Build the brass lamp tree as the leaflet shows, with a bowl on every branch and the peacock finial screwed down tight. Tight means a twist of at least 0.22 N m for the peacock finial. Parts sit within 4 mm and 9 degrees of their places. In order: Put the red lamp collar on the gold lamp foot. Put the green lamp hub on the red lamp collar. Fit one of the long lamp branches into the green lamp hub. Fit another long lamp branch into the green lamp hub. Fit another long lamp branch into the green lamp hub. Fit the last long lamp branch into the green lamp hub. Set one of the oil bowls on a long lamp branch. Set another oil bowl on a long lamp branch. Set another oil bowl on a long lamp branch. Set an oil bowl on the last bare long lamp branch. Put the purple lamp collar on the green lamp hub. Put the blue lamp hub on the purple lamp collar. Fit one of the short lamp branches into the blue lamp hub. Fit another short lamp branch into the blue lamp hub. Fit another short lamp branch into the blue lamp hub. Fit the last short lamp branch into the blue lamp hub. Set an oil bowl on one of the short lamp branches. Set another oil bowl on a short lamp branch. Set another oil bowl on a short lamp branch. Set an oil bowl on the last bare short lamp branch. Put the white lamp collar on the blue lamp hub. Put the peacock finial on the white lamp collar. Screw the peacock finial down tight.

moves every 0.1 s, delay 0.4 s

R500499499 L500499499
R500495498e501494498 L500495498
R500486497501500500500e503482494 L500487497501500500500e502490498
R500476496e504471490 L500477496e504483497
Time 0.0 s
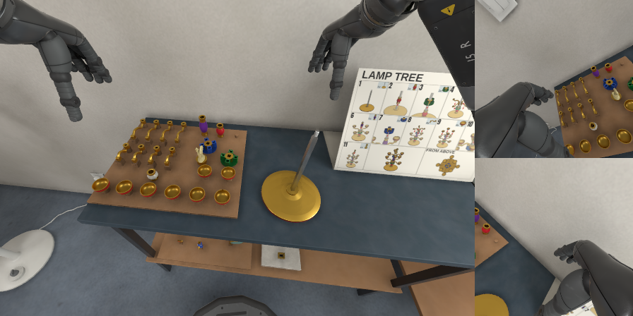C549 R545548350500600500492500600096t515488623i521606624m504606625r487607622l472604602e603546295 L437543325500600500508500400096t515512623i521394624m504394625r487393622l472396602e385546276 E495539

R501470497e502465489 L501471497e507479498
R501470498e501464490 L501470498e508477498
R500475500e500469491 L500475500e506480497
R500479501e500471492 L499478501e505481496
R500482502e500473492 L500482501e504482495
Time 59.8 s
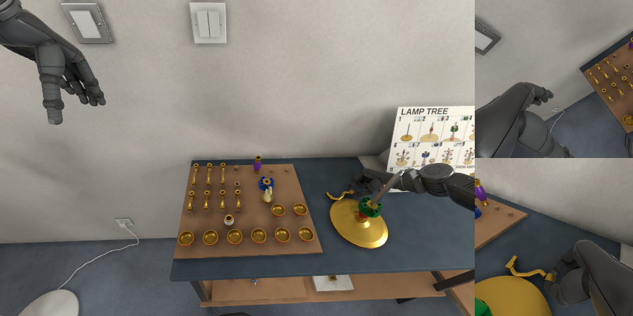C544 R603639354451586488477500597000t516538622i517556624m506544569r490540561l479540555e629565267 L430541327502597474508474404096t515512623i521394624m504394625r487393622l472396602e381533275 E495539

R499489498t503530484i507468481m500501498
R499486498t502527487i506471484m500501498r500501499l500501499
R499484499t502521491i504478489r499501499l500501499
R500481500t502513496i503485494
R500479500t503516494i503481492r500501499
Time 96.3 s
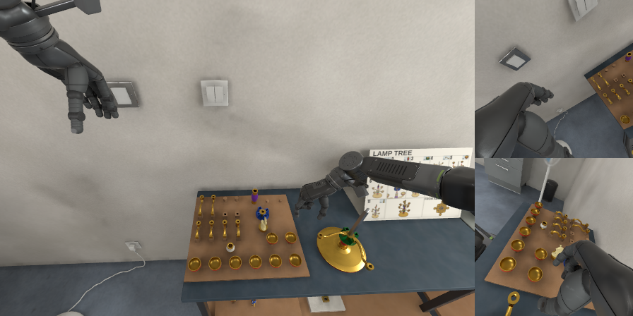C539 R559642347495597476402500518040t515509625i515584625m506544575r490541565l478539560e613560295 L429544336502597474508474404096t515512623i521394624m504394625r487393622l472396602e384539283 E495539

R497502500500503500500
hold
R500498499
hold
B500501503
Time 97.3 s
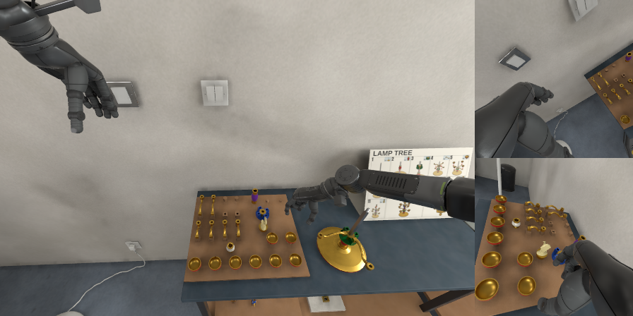C539 R552647349487596477413500549040t515509625i515584625m506544575r490541565l478539560e614562293 L429544336502597474508474404096t515512623i521394624m504394625r487393622l472396602e384538283 E495539

B506520571
B506521575
B506521576
B506521573
B506519569
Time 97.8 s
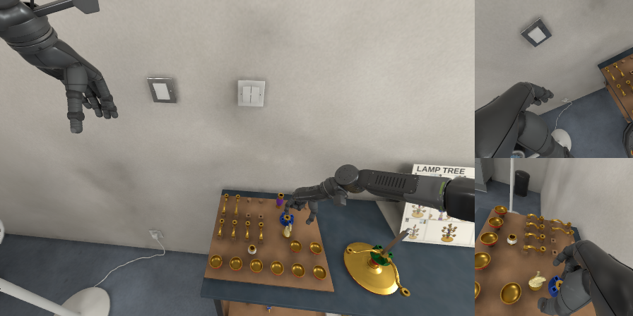C539 R552647349487596477413500549040t515509625i515584625m506544575r490541565l478539560e614562293 L429544336502597474508474404096t515512623i521394624m504394625r487393622l472396602e384539283 E495539

B505517560
B504514550
B503511537
B502506523
hold
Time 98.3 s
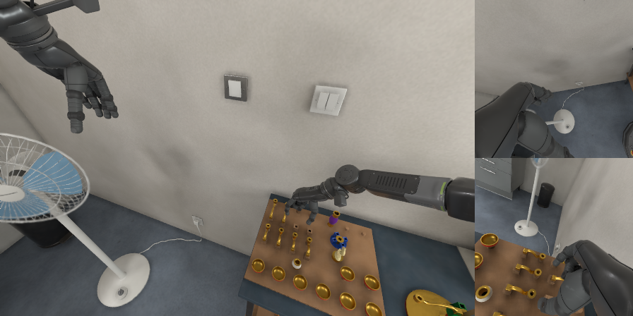C539 R553647349487596477413500549040t515509625i515584625m506544575r490541565l478539560e615562293 L429544336502597474508474404096t515512623i521394624m504394625r487393622l472396602e384539283 E495539

hold
hold
hold
hold
hold
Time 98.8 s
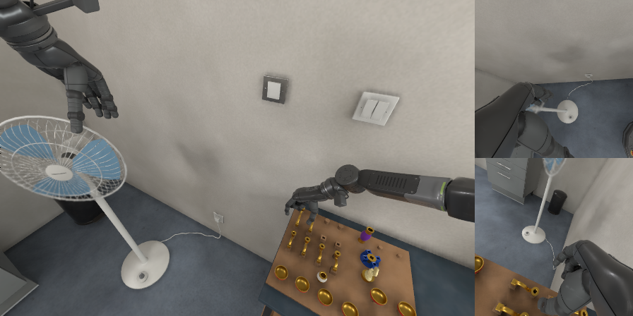C539 R553647349487597477413500549040t515509625i515584625m506544575r490541565l478539560e616562293 L429544336503597474508474404096t515512623i521394624m504394625r487393622l472396602e385539283 E495539

E496501
E478508
E448518
E413530
E385540
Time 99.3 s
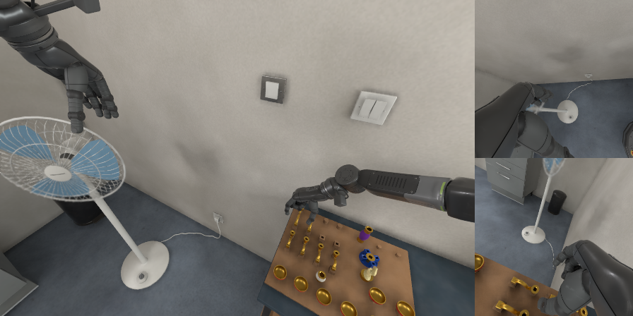C539 R553647349487596477413500549040t515509625i515584625m506544575r490541565l478539560e614562293 L429544336502597474508474404096t515512623i521394624m504394625r487393622l472396602e384539283 E495539

E369546
E369546
E384541
E415530
hold
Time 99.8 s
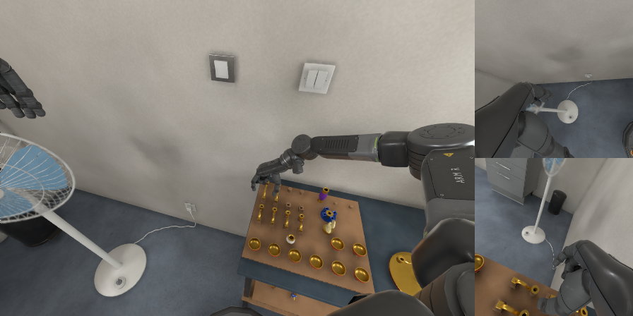C545 R515645361494596474402500522040t515509625i515584625m506544575r490541565l478539560e591560325 L401542313509597476536474410096t515512623i521394624m504394625r487393622l472396602e373537249 E478545

hold
hold
hold
hold
hold
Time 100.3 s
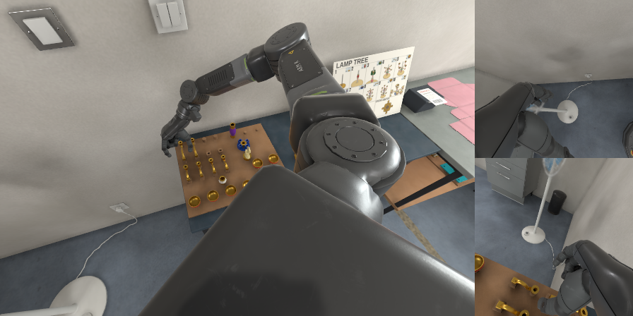C556 R444642353508596475406500467040t515509625i515584625m506544575r490541565l478539560e527557362 L372538251521597485578474443096t515512623i521394624m504394625r487393622l472396602e382533182 E447556

hold
R499501505t500506500i500496500
R496504512t500511500i500490500
R493507521t500512500i500488500
R491510525t500510500i500488500
R492514524501500500500t500508500i500495500
R494517518t500503500i500495500
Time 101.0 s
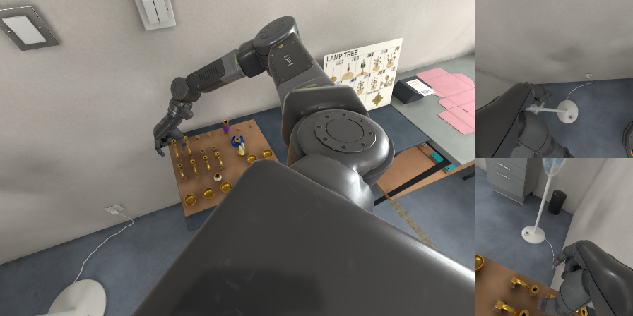C557 R441642352509596475406500465038t515510625i515583625m506544575r490541565l478539560e523557363 L372538248521597485579474445096t515512623i521394624m504394625r487393622l472396602e384533180 E445557

R497517509t500500499i500498500
R500515502t501507498i501490498m500500499l501500499
R501508498t500502500i499498500m501500500l501500500
Rt500506499i500494498m500500499l500500499
Rt499498501i499503501m500500501l500500501
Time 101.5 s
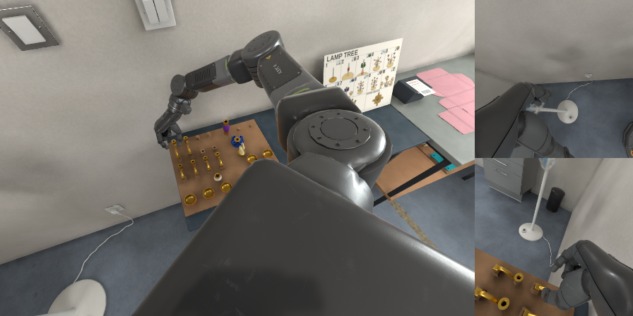C557 R437648363509597476407500465017t515525625i515570626m506544574r490541565l478539560e516564361 L372538248521597485579474445096t515512623i521394624m504394625r487393622l472396602e384533180 E445557

hold
hold
R502506495t500499500i500501500
R503513491
R504521489
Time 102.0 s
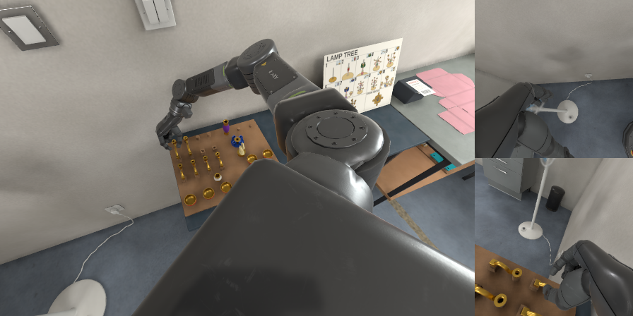C557 R436652363509597476406500465009t515529624i516563625m506544574r490541565l479539559e514567360 L372538248521597485579474445096t515512623i521394624m504394625r487393622l472396602e384533180 E445557

R503522491t500503500i500496500
R503520495t500504499i500496499m500500499l500500499
R501515498t501513497i501487496m500500497r500500498l500500498
R501508499t500501500i500499500m500500499r500499501l501500500e500511496
Rt501507498i501493498m500500499r500500499l501500499e501508498
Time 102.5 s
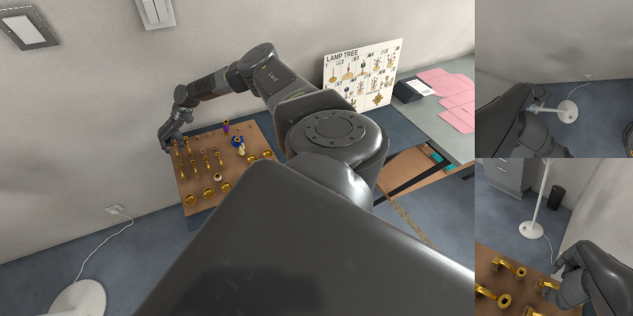C557 R437657361509597476406500465013t515527624i515566626m506544575r490541566l479539560e515569359 L372538248521597485579474445096t515512623i521394624m504394625r487393622l472396602e384533180 E445557

Rt502515495i503484494m500500497r500500497l500500498
Rt502522492i504478491r500500497l501500497
Rt502517494i503482493m500500497r500500497
Rt502520492i503480491m500500497r500500497l501501498
Rt503521491i504479490m500500497l500500498
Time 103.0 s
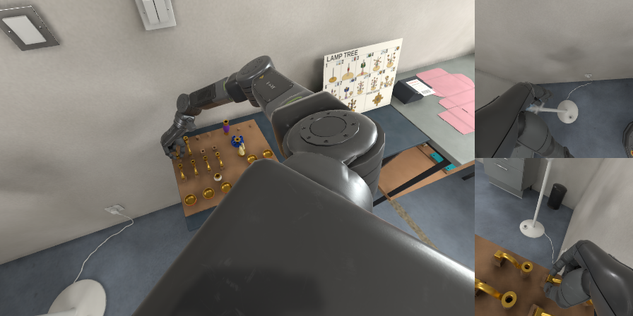C557 R438664360509597476406500465003t515534623i516559624m506544573r490540565l479539559e514575357 L372538248521597485579474445096t515512623i521394624m504394625r487393622l472396602e384533180 E445557

Rt503523491i503476489m500500497r500500497l500500498
Rm500500497l500500498
hold
R500499500m500500497r500501498l500501498
R500496500
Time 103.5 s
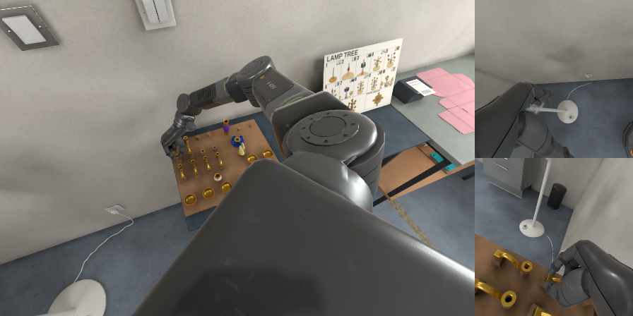C557 R438664360509597476406500465000t516536623i519557624m506544568r490540560l479540555e514575357 L372538248521597485579474445096t515512623i521394624m504394625r487393622l472396602e384533180 E445557

R501490500
R501484499t504523490m500501499r499501499l500501499
R501481499
R501479499
R500478499r500502499
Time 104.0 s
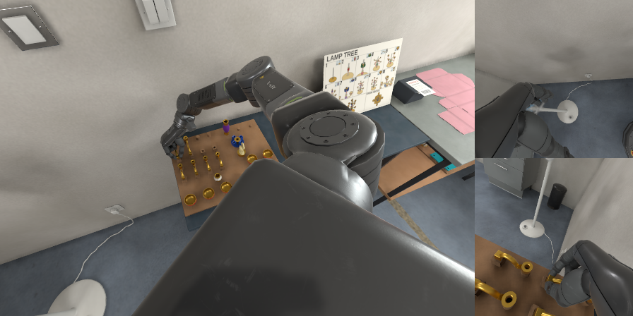C557 R438663360509597476406500465000t515536623i516557624m507544563r490541557l479540552e514575358 L372538248521597485579474445096t515512623i521394624m504394625r487393622l472396602e384533180 E445557

R500482499
R500490499
hold
hold
R503492500
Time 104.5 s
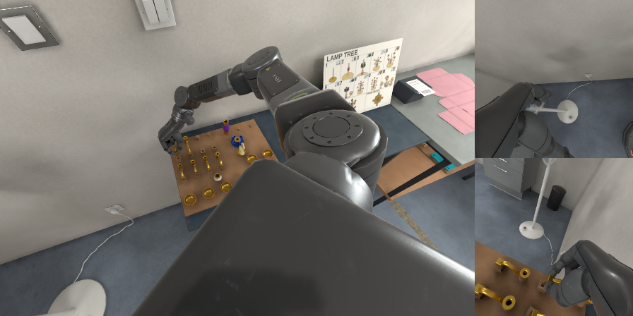C557 R438655360509597476406500465000t515536623i516557624m507545562r490542556l478541551e518570360 L372538248521597485579474445096t515512623i521394624m504394625r487393622l472396602e384533180 E445557

R507486500
R516485502
R527489503
R539490506501500500500
R548489508e543485501
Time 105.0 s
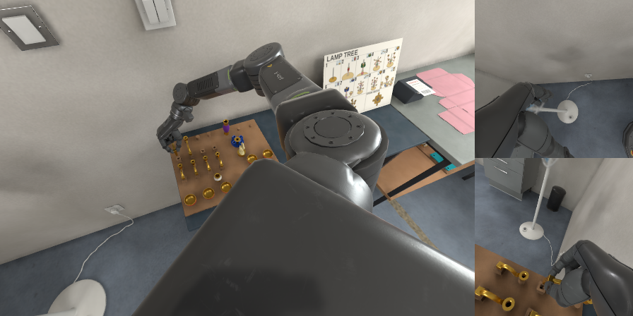C557 R438652360509597476407500464000t515536623i516557624m507545562r490543556l478541551e519568360 L372538248521597485579474445096t515512623i521394624m504394625r487393622l472396602e384533180 E445557

R557488509501500500500e547483499
R563487509501500501500
R566486509502500501500
R566486510
R565486510502500500500
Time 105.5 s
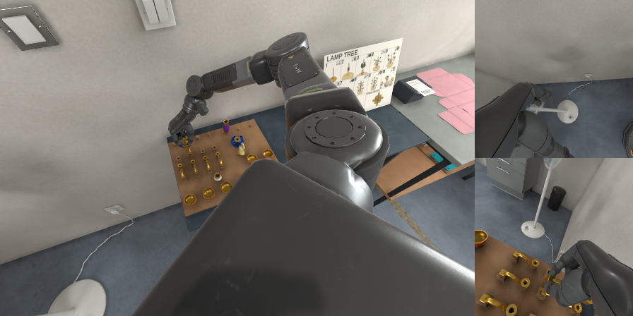C557 R452647362509597477406500465000t515536623i516557624m507545562r490543556l478541551e533563362 L372538248521597485579474445096t515512623i521394624m504394625r487393622l472396602e384533180 E445557

R566487510502500500500
R567487509502500501500
R565486510502500501500
R566486510502500501500
R565486510502499500500
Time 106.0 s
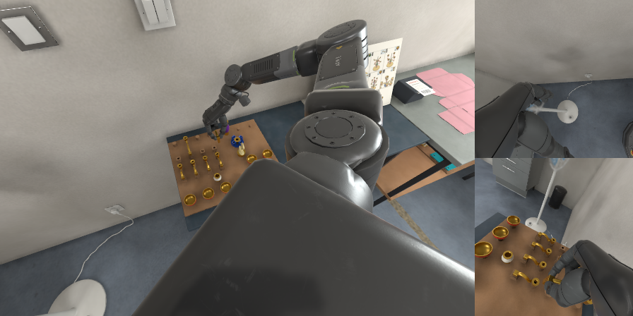C557 R484640368507598480406500465000t515536623i516557624m507545562r490543556l478541551e559555356 L372538248521597485579474445096t515512623i521394624m504394625r487393622l472396602e383533180 E445557

R566487509502500500500e530490476
R566488510502500500500e525491477
R565491510502500501500e520492480
R566493510e515495484
R566495510502500500500e511496488
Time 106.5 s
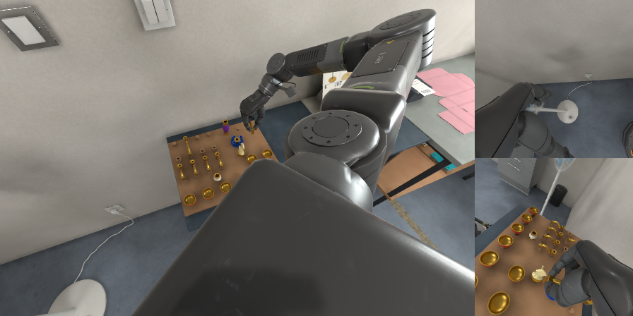C557 R516634374506599484406500465000t515536623i516557624m507545562r490543556l478541551e578546345 L372538248521597485579474445096t515512623i521394624m504394625r487393622l472396602e383533180 E445557

R564497510e507500493
R557500508501500500500
R548504505
R536511499
R526517493
